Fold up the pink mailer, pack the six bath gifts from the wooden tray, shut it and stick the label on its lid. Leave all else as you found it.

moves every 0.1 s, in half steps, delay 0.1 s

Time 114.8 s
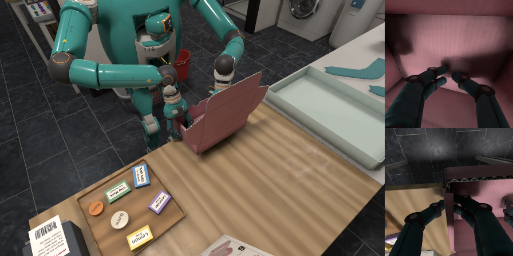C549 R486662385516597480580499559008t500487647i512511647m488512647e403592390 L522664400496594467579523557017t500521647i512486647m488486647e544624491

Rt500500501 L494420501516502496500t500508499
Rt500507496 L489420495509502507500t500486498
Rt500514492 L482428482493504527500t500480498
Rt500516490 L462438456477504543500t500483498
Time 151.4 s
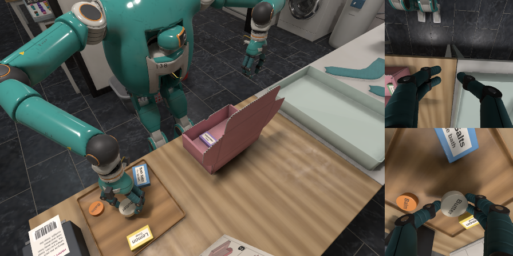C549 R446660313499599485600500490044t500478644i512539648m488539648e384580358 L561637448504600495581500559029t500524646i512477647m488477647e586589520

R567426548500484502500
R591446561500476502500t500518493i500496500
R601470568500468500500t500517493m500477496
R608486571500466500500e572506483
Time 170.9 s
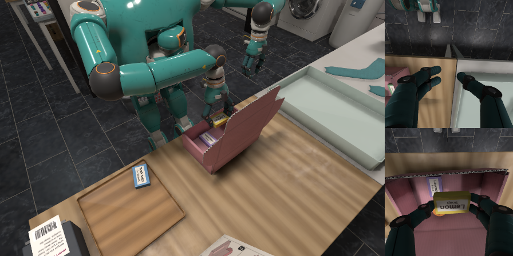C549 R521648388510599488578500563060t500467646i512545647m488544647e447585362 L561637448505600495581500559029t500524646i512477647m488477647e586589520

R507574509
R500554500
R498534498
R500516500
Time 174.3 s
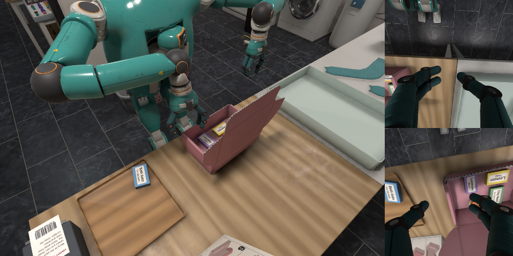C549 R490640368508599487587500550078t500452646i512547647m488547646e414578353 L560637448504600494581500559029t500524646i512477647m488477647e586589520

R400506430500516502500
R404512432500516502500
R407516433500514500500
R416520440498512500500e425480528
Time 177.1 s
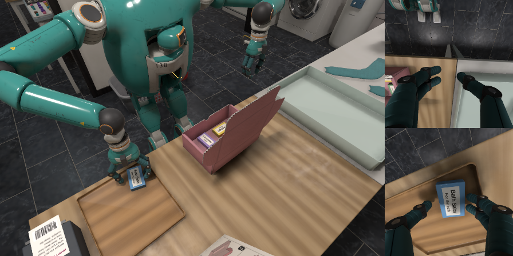C549 R447664339505599485595500531065t500458645i512541646m488541646e375579362 L560637448504600495581500559029t500524646i512477647m488477647e586589520

R500508500
R500504500
hold
R500502500
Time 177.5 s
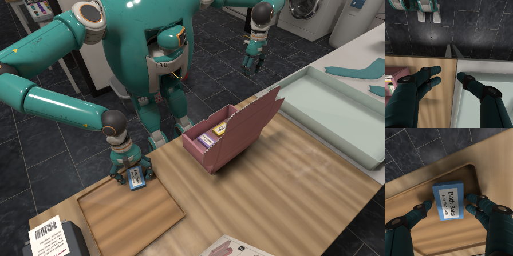C549 R448666339505599485595500532065t500458645i512541646m488541646e376580362 L560637448504600495581500559029t500524646i512477647m488477647e586589520

Rt500509500m500490500
Rt500514501m500491502
Rt500522497m500483497
Rt500521496i500488501m500483497
Rt500522494m500483496
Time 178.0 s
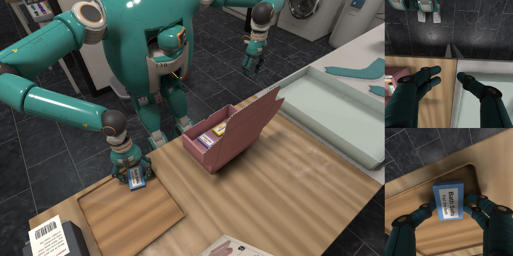C549 R448666339505599485595499531049t500471646i512541646m488534647e376580362 L560637448504600495581500559029t500524646i512477647m488477647e586589520

Rt500522493i500489501m500483497
Rt500523492i500495500m500482496
Rt500521492i500497500m500480495
hold
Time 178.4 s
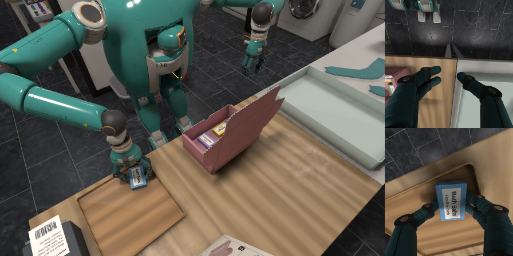C549 R448666339506599485595499531045t500475645i512537647m488537647e376580362 L560637448504600495581500559029t500524646i512477647m488477647e586589520

Rt500519493m500478495
hold
hold
R500484500
R500460500
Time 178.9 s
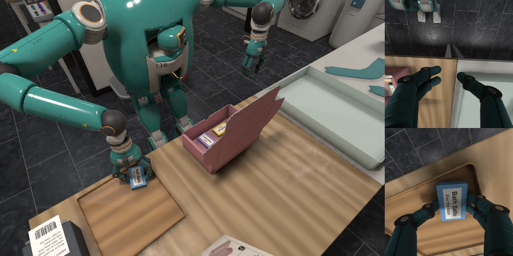C549 R448666339506599485595499531045t500476645i512538647m488537647e375580362 L560637448504600495581500559029t500524646i512477647m488477647e586589520

R502434502
R511420507
R541418519500496502500e523470489
R575426533500492502500e553484475
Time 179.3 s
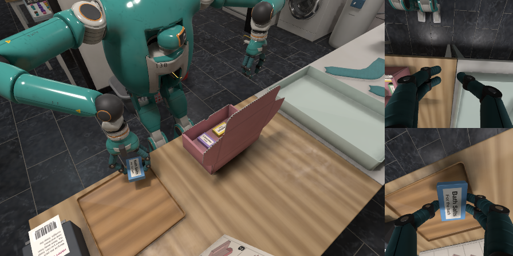C549 R450650340506599485595500532045t500476645i512538648m488537647e374574362 L560637448505600494581500559029t500524646i512477647m488477647e586589520

R598448544500490500500e579504470
R609468548500486500500e595516470
R618486553502484500500e613522471
R622494557502486500500e622522478
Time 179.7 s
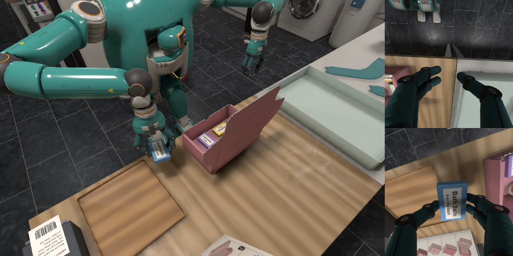C549 R472640350506599486591500541045t500476645i512538648m488537647e390574356 L561637448505600495581500559029t500524646i512477647m488477647e586589520

R624494555500486500500e626518490
R624496555500484498500e625516502
R624504557500484498500e627516512
R622508557500484500500e626514524
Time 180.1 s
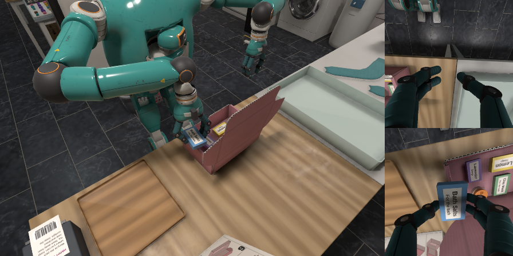C549 R500640363508599487586500551045t500476645i512538648m488537647e418578354 L561637448505600495581499559029t500524646i512477647m488477647e586589520

R618514553500484500500e617514533
R616518552500484498500
R603542545500488498500
R585562537500492498500
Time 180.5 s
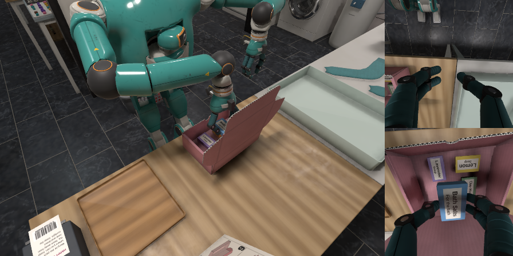C549 R526644374509599488579500561045t500476645i512538648m488537647e445582361 L561637448505600495581499559029t500524646i512477647m488477647e586589520

R553572523
R523572509500498498500
R504556501
R500536498
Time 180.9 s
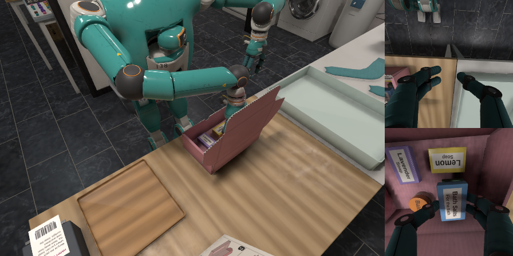C549 R536659379509599488578501563045t500476645i512538648m488537647e458590369 L561637448504600495581500559029t500524646i512477647m488477647e586589520

R498518498
hold
R500500500
hold
Rt500514495i500496500m500483497
Rt500505499i500499500m500494500 L506500497
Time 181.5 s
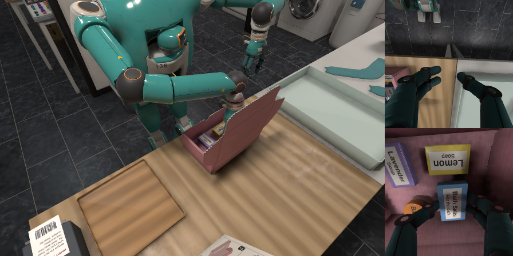C549 R536662379510599488578500563045t500476645i512538648m488537647e457593370 L560637448504600495581500559029t500524646i512477647m488477647e586589520

R500498500t500499500i500501500m500501500 L511500493
R500482500t500498500i500502500m500502500
R500462500t500497500i500503500m500503500
R498442500t500496500i500505500m500504500e499462492 L500500500
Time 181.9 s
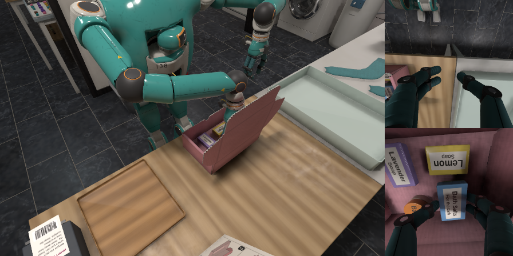C549 R536660379510599488578500563048t500474645i512540648m488539647e457592370 L562637447504600495581500559029t500524646i512477647m488477647e586589519

R496428501t500487500i500505499m500505499
R488418498498502498500i500502499m500501499
R469416496496502497500i500498499m500498499
R442418489494504497500i500495500m500496500
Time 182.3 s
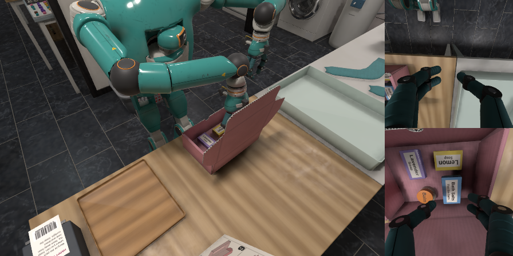C549 R535645379511599487578500563062t500464645i512544647m488543647e456584367 L562637447504600495581500559029t500524646i512477647m488477647e586589519

R420424486496504497500
R407438484496504497500
R403454484496504499500e411466467
R416468487496502501500t500499501
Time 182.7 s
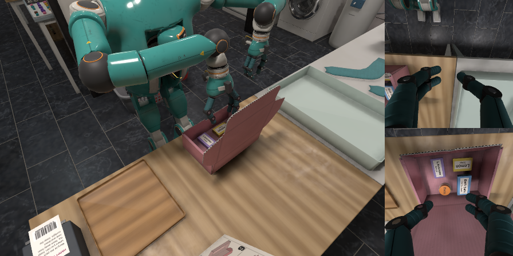C549 R519628376514597482580499560062t500461645i512540647m488540647e440575359 L562637447504600494581500559029t500524646i512477647m488477647e586589519

R434478488498502500500
R463492495i500500499
hold
hold
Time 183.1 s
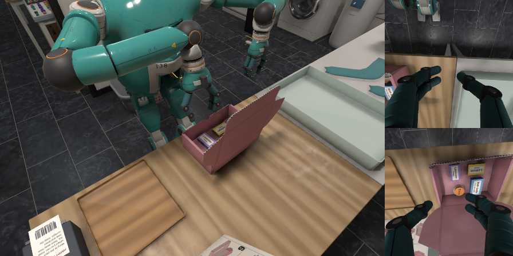C549 R505623373515597480581500559063t500460646i512539647m488539647e427571355 L562637447504600495581500559029t500524646i512477647m488477647e586589519

hold
B499500500
B491497503
B477492507
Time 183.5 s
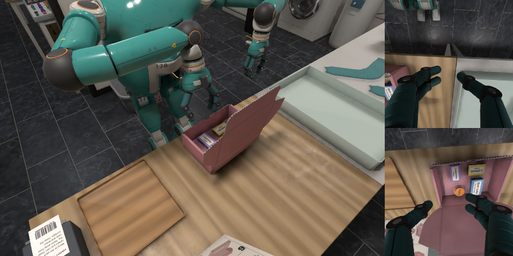C549 R505623374514597481581500559062t500460646i512539646m488539647e427571355 L562637447504600495581500559029t500524646i512477647m488477647e586589519

B463487511
R491494505 B455484513
B455484513
B463487512
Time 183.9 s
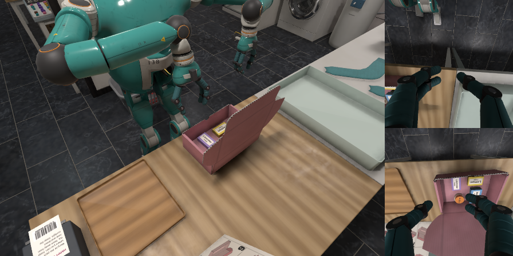C549 R495623384515597481579500561063t500460646i512539646m488539647e418571363 L550637459505600495579500561029t500524646i512477647m488477647e572589532

R504504498500500500500 B477492508
hold
hold
R509492493498490500500t500502500i500498501m500498500 L507504473498500500500 B500500500
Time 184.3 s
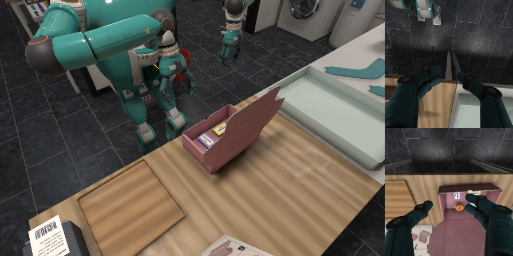C549 R487623392516597481577500563063t500460646i512539646m488539647e411571369 L540636468505600494577500563029t500524646i512477647m488477647e561589542

R507478493494476501500t500510500i500490501m500490500 L504500451494500499500
R509462491490462499500t500503499i500497500m500497500 L501496427490498497500
R520454481488450500500t500512498i500491499m500491499 L504500405487498496500
R537448471484438502500t500505500i500494500m500495500 L508504386485500496500
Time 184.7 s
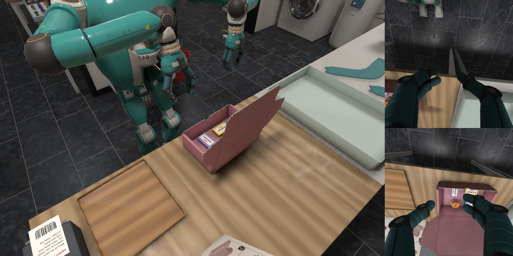C549 R489618391519596480565503576051t500466646i512534647m488534647e411568369 L541637458506599490577502564029t500524646i512477647m488477647e562593533

R548442468482430500500i500495500m500495500 L506504378483498494500
R554442465482424500500t500503500i500497500m500497500 L499502385481498494500
R559444460480424501500t500513497i500490498m500489498 L495502396479498495500
R567450457482428498500t500501500i500499500m500499500 L492504408479498495500
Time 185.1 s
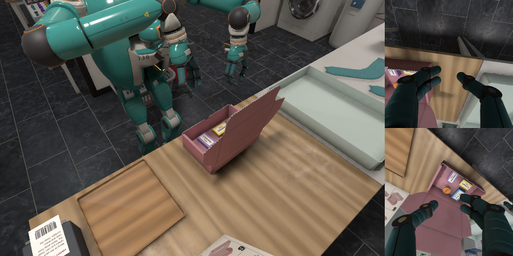C549 R498608384527594480526513596041t500471646i512529647m488529647e412564370 L542637435509598481576506564029t500524646i512477647m488477647e560599513

R575456456482430500500t500497500 L490508419479498495500
R586460451484436500500m500504501e558484525 L488510435483498496500
R596462447486446498500 L488512453488500498500
R593470452488456498500 L490520469492500497500
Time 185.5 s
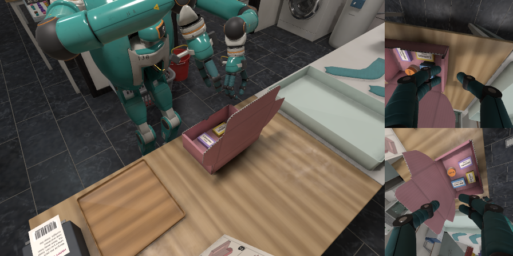C549 R516596373536592487468526591038t500472645i512527647m488527646e422561374 L540639414513593467576513564029t500524646i512477647m488477647e557603502

R579480460490466499500t500500501 L492528483
R568484465490472499500 L495522491
R555488473492478497500 L498510496
R534494483496486499500
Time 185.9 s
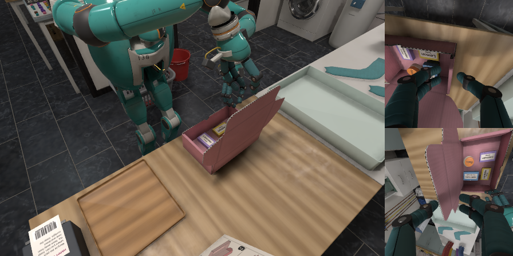C549 R534591364539592491444532576039t500471646i512527647m488527647e440558386 L538643409514592463576514564029t500524646i512477647m488477647e555606499

R513500494
R502500500498500498500
hold
hold
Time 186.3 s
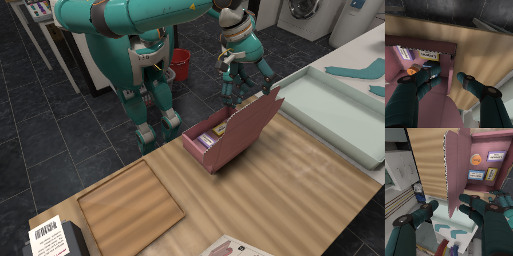C549 R538590362541591492439533572039t500471646i512527647m488527647e446557391 L538644409514592463576514564029t500524646i512477647m488477647e555607499

hold
hold
hold
hold
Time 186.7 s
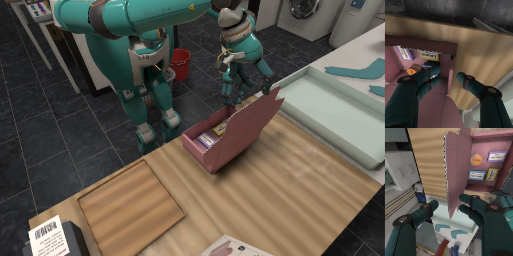C549 R538590362541591492440534572039t500471646i512527647m488527647e446557391 L538644409514592463576514564029t500524646i512477647m488477647e555607499

L500500502
hold
hold
R502504500 L502502498
R501518496500500502500 L505514495
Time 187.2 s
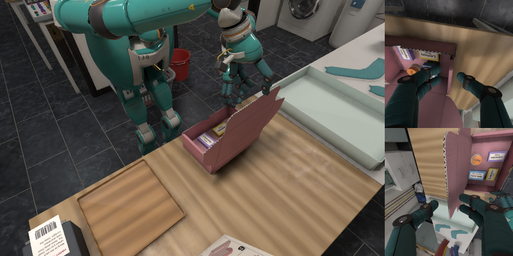C549 R538590362541591492440534572039t500471646i512527647m488527647e446557391 L538644409514592463576514564029t500524646i512477647m488477647e555607500

R503536494502502502500 L507528491
R505554489502502502500 L512544486500502500500
R504564487502502502500 L514550482
R503554490502502502500 L510542487
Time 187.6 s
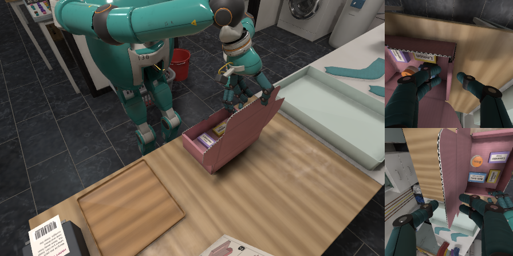C549 R538599360539592492440532573039t500471646i512527647m488527647e447561391 L540651407514592463577514563029t500524646i512477647m488477647e554609499

R503534494502500502500 L507526491
R502514498 L504512498
hold
L500500500
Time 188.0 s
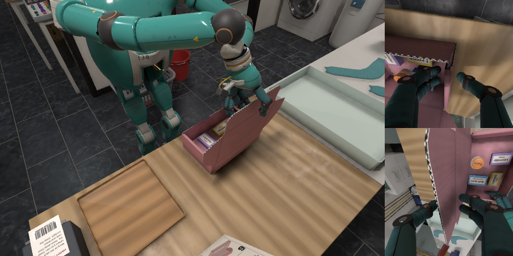C549 R539606359538592494440530574039t500471646i512527647m488527647e448565391 L541656405514592463577514563029t500524646i512477647m488477647e552612499

hold
Rt500505500i500496500m500496500 Lt500495500i500505500m500504500
Rt500506500i500495500m500495500 Li500506500m500505500
Rt500506500i500495500m500495500 L500500500t500495500m500505500
Rt500506500i500495500m500495500 Lt500495500i500506500m500505500
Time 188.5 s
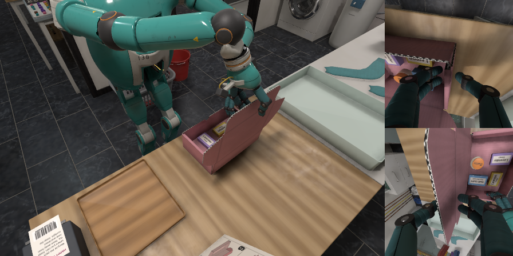C549 R539606359538592493440530574031t500476646i512524647m488524647e448565391 L541656405514592463577514563022t500520646i512481647m488481647e552612499

Rt500506500i500495500m500495500 Lt500495500i500506500m500505500
Rt500506500i500495500m500495500 Lt500495500i500506500m500505500
Rt500506500i500495500m500495500 Lt500495500i500506500m500505500
Rt500506500i500495500m500495500 Lt500495500i500506500m500505500
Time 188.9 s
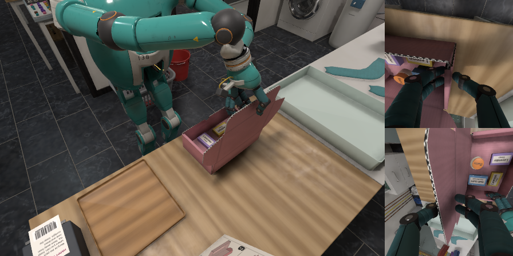C549 R539606359538592493440530574019t500482646i512519647m488519647e448565391 L541656405514592463577514563010t500515646i512488647m488486647e552612499

Rt500506500i500495500m500495500 Lt500499500i500506500m500505500
Rt500506500i500495500m500495500 Li500501499m500503499
R500502500t500506500i500495500m500495500 Lt500490495i500508496m500507497
Rt500506500i500495500m500495500 Lt500480490i500514493m500513494
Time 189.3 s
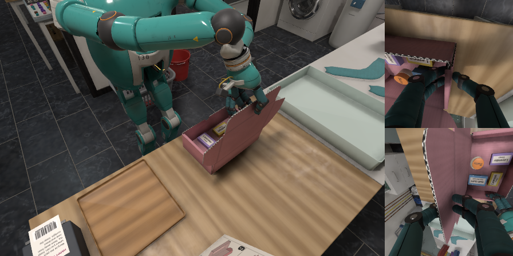C549 R539606359538592493440530574007t500489646i512513647m488513647e448565391 L541656405514592463577514563007t500514646i512490647m488489647e552612499

Ri500495500m500495500 Lt500474485i500519490m500518491
Rt500500499i500500499m500495500 L500500500t500476487
Rt500500499i500500499m500497500
Rt500512495i500492497m500494497
Rt500521490i500485494m500488494 L500500498
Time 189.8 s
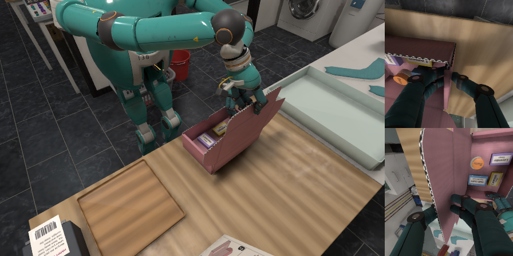C549 R539606359538592493440530574003t500490646i512512647m488509647e448566391 L541656405514592463577514563003t500511645i512491646m488490646e552612499

R502502500t500527485i500480491m500483491
R502502500498500498500i500480491m500482491 L500502500
R498504502491500493500t500523486 L500506500
R495506505484502486500e442510445 L500508502
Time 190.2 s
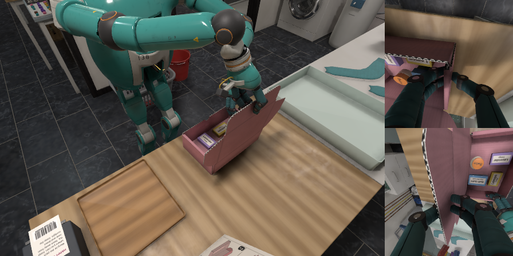C549 R539606359539592493440531574000t500494645i512510646m488508646e448566391 L541656405514592463577514563003t500511645i512491646m488490646e552612499

R491508505475502481500
R489510507471500476500
R489514509466500472500
R487516510462500471500
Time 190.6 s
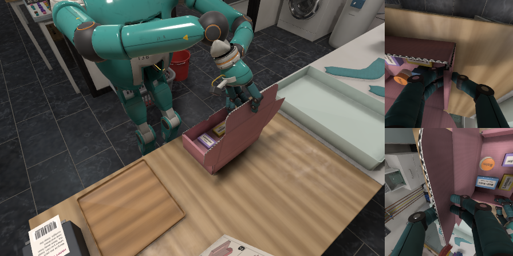C549 R538606360549585480445548568000t500494646i512510646m488508646e434568379 L541657405514592462577514563003t500511645i512491646m488490646e552612499

R485518510459500467500
R487520510459500467500
R487522508459500467500
R489524507459500465500
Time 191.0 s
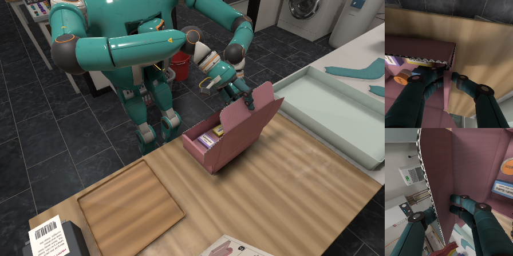C549 R536608363568559456462580547000t500493646i512509646m488507646e422573373 L541657405514592462577514563003t500511645i512491646m488490646e552612499

R489528507459502465500
R489532506459502467500t500525485i500483492m500485493
R492542501459502467500
R499554492459502465500e498594518 L500508500
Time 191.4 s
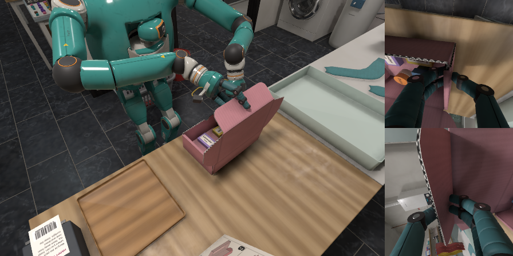C549 R534610365579524444485597519000t500492646i512508646m488506645e418587372 L541657405514592462577514563003t500511645i512491646m488490646e552612499

R504560485464502470500
R506552483475502481500i500487493
R504538485487502490500
R501528490m500483491
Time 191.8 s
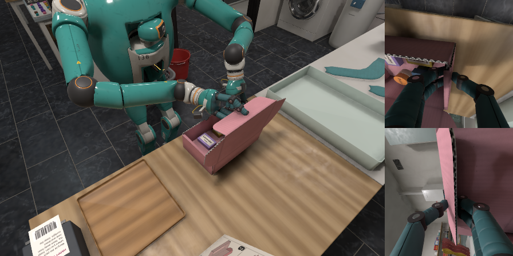C549 R535618365581490442507599493000t500492646i512506645m488508647e419604376 L541657405514592462577514563003t500511645i512491646m488490646e552612499

hold
hold
Rt500521489i500490495m500485492 L500506502t500482491i500515493m500514493
R495520495t500508496i500496498m500494497 L500504502t500493497i500506498m500506498
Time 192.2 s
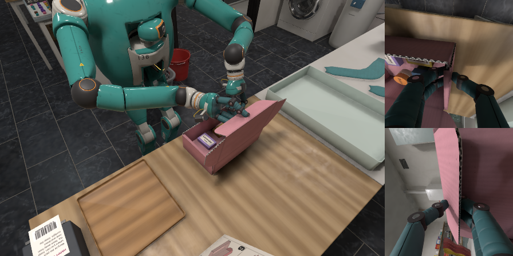C549 R536619364581486442510599489000t500492646i512506645m488508647e419605377 L541657405514592462577514563003t500511645i512491646m488490646e552612499

Rt500499500i500501500m500501500 L498504502t500501500i500499500m500499500
R494516497t500499500i500502500m500502500 L499500504t500502500i500498500m500498500
R492504499t500500499i500504500m500504500 L497486506t500503500i500497500m500497500
R488492504t500501498i500506500m500506500 L495466507500502500500t500504500i500497500m500497500
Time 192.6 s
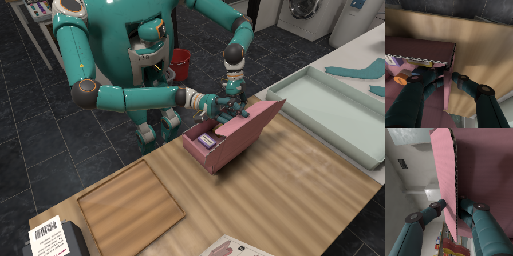C549 R535620364581487442509599490003t500487647i512506645m488508647e419606377 L541657405514592463577514563006t500513645i512490647m488489646e552612499

R475478511t500494498i500512501m500511500 L495438507498506498500t500512500i500487499m500489499
R460468517502502504500t500484497i500520501m500518500 L501420510496516497500t500513500i500484500m500486500
R445468515520502518500t500479497i500519501m500518500 L531404518491540491500t500511500i500487500
R439470512541500533500e442448469 L560392525484562486500
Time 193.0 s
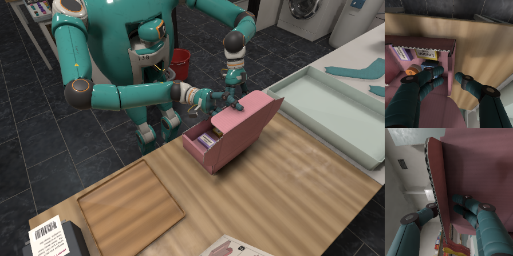C549 R530616367580489442507599492022t500479646i512517646m488519647e414603374 L541644407513591460580514558026t500523645i512480646m488480646e555606500

R438476502547498538500t500494500m500506500 L578400526480566484500e531436581
R440482488549496538500t500502501 L585418521480564486500e521446570
R440480469549496534500 L584432511482564486500m500499500
R431478448547494522500 L571450489480568484500
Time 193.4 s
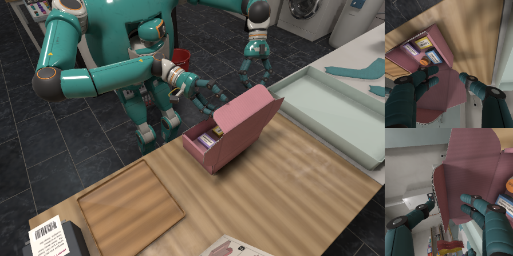C549 R516611367578530445481595525049t500465645i512530646m488531647e401588368 L556622412500584445599509513038t500528645i512473647m488473646e562593516

R421472432546492510500 L557466471478570483500
R424472425543492505500 L543480460482562482500
R436474430539492503500 L535490455484550486500
R443478433536494501500e441468514 L531498456486544488500
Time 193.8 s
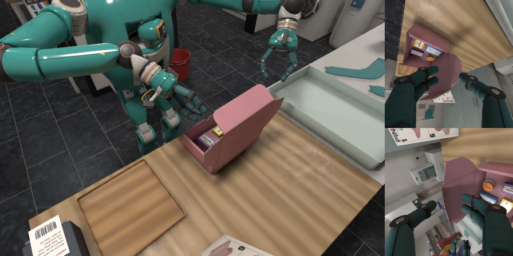C549 R501606356576552461470581551046t500468645i512531646m488531647e380572367 L568613408482577439595498468039t500529645i512473647m488472646e562591511

R460484441539494503500e472500506 L525500460491536489500
R481494450545492508500e509526495 L518500465493528491500
R499506460548490512500e541534489 L513500472493522493500
R514526466548490514500 L508504485
